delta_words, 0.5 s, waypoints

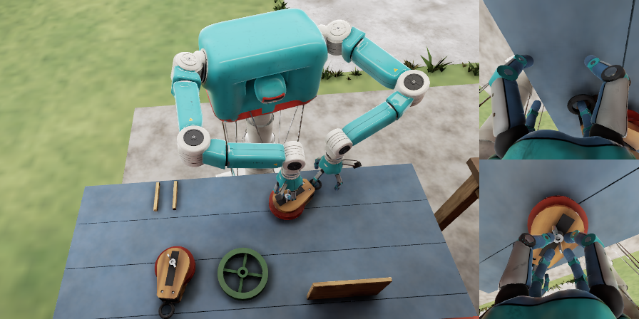R 122 1019 584, 0 100 1, -30 -1 95, 24, tips 0 -19 123, 19 0 123, 0 19 123, -19 0 123. L 283 1093 687, -1 100 0, 54 1 -84, 98, tips 0 56 123, 56 0 123, 0 -56 123, -56 0 123. Base. Camera 1944, -3 81 58, 100 4 0

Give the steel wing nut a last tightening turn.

R right 3 down 22 near 1 ccw 10 open 1t500500500i500500500m500500500r500500500 L right 0 open 1t500500500i500500500m500500500r500500500
